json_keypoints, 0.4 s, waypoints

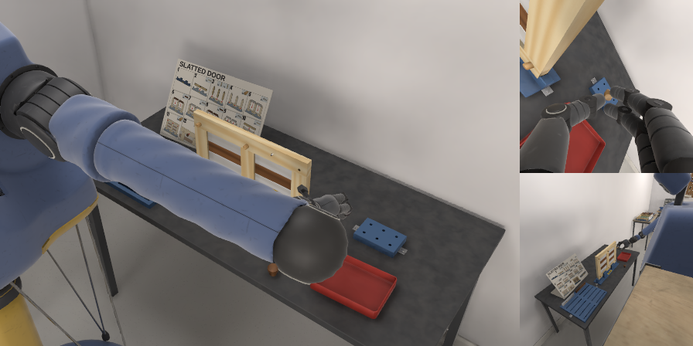R 640 -574 188, 79 0 -61, 51 -55 66, 1, tips 0 -13 176, 15 15 178, -15 7 176. Base. Camera -453 -1115 1331, 62 46 -64, 60 -80 0
{"arm": {"points": [544.4, -574.4, 261.2, 634.3, -568.3, 181.2, 645.1, -579.9, 195.3], "thumb": [0.0, -12.9, 176.2], "index": [15.2, 14.9, 178.3], "middle": [-15.2, 6.8, 175.9]}, "base": [0.0, 0.0, 0.000]}

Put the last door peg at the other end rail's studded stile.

{"arm": {"points": [470.6, -524.0, 271.5, 581.7, -513.6, 226.2, 585.2, -531.0, 235.3], "thumb": [0.0, -9.1, 173.9], "index": [15.2, 8.2, 176.1]}}
